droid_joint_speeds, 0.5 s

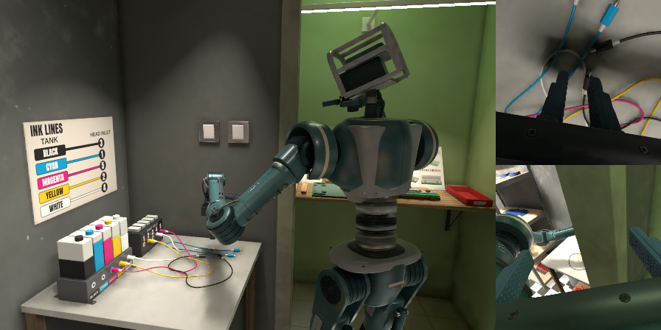R joints 59 36 -4 114 -59 81 -13, 355 -125 564, -2 99 -14, 100 2 0, 110. L joints -4 52 4 114 51 -98 -94, 363 405 87, 10 2 -99, -93 35 -9, 24. Torso joints 492. Base. Camera -772 799 570, 89 -42 -18, -43 -90 1

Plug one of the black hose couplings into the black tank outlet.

[0.00, 0.00, 0.01, 0.00, 0.00, 0.00, 0.00, 0.00, 0.00, 0.00, 0.00, 0.00, 0.00, 0.00, 0.00, 0.79, 0.000, -0.017, 0.082, 0.000]
